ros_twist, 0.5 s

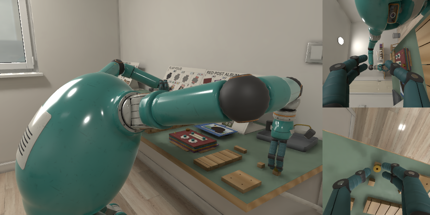R 423 -476 38, 2 1 -100, -95 -32 -2, 24, tips 0 -21 145, 12 21 146, -12 21 146. L 413 131 174, -55 -83 3, 6 -8 -100, 39, tips 0 29 146, 12 -28 146, -12 -28 147. Base. Camera -255 -822 378, 55 80 -24, 83 -56 0

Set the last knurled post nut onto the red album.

right_twist: {linear: {x: 0.000, y: 0.000, z: -0.015}, angular: {x: 0.00, y: 0.00, z: 0.00}}
right_gripper: {position: 0.026}
right_thumb: {thumb_x: 0.000, thumb_y: -0.010, thumb_z: 0.003}
right_index: {index_x: 0.000, index_y: 0.005, index_z: 0.003}
right_middle: {middle_x: 0.000, middle_y: 0.006, middle_z: 0.003}
left_twist: {linear: {x: 0.000, y: 0.000, z: 0.000}, angular: {x: 0.00, y: 0.00, z: 0.00}}
left_gripper: {position: 0.039}
left_thumb: {thumb_x: 0.000, thumb_y: 0.000, thumb_z: 0.000}
left_index: {index_x: 0.000, index_y: 0.000, index_z: 0.000}
left_middle: {middle_x: 0.000, middle_y: 0.000, middle_z: 0.000}
cmd_vel: {linear: {x: 0.000, y: 0.000}, angular: {z: 0.000}}
